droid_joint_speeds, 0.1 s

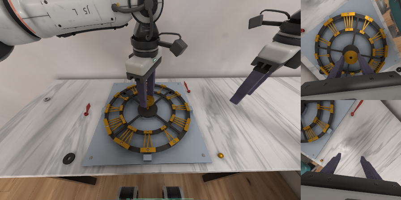R joints 114 63 -89 106 -73 109 15, 405 -320 117, 0 0 -100, 52 -86 0, 77. L joints 111 14 -90 91 -70 94 144, 418 12 88, 0 0 -100, -91 41 0, 51. Torso joints 204. Base. Head 0 46. Camera 151 0 354, 70 0 -72, 0 -100 0

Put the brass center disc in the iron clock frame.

[0.00, 0.00, 0.00, 0.00, 0.00, 0.00, 0.00, 0.40, -0.10, 0.02, -0.08, 0.10, -0.10, -0.12, 0.04, 0.69, 0.000, 0.000, 0.000, 0.00, 0.00, 0.00]
